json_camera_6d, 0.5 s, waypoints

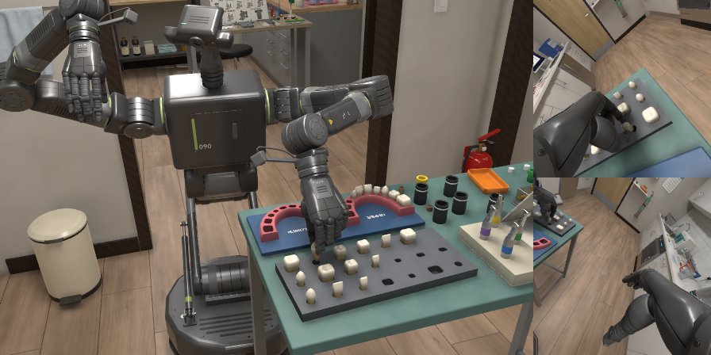R -361 -153 1019, 4 88 47, 15 46 -87, 96, tips 15 -12 123, 21 106 124, 4 106 125, -13 107 122, -28 104 102. L 99 135 925, 4 88 47, -30 -44 85, 5, tips 15 -30 124, 16 -58 125, 6 -44 70, -10 -40 62, -21 -39 55. Base. Camera 617, -4 -88 -47
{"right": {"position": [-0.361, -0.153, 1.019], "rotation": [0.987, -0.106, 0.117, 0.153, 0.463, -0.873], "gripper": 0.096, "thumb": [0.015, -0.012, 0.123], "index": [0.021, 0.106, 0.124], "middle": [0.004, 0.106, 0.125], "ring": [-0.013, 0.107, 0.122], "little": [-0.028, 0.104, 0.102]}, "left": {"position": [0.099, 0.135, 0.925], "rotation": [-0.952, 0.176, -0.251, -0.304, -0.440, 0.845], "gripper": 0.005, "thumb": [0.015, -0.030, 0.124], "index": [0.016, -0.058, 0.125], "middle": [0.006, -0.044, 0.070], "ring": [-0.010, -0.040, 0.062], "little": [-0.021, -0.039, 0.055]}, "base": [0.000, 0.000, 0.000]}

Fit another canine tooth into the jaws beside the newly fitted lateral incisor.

{"right": {"position": [-0.362, -0.153, 1.019], "rotation": [0.987, -0.106, 0.117, 0.153, 0.463, -0.873], "gripper": 0.096, "thumb": [0.015, -0.012, 0.123], "index": [0.021, 0.106, 0.124], "middle": [0.004, 0.106, 0.125], "ring": [-0.013, 0.107, 0.122], "little": [-0.028, 0.104, 0.102]}, "left": {"position": [0.128, 0.065, 0.961], "rotation": [-0.794, 0.311, -0.522, -0.606, -0.354, 0.712], "gripper": 0.000, "thumb": [0.016, -0.041, 0.121], "index": [0.018, -0.048, 0.122], "middle": [0.006, -0.044, 0.065], "ring": [-0.010, -0.041, 0.057], "little": [-0.021, -0.040, 0.052]}, "base": [0.000, 0.000, 0.000]}
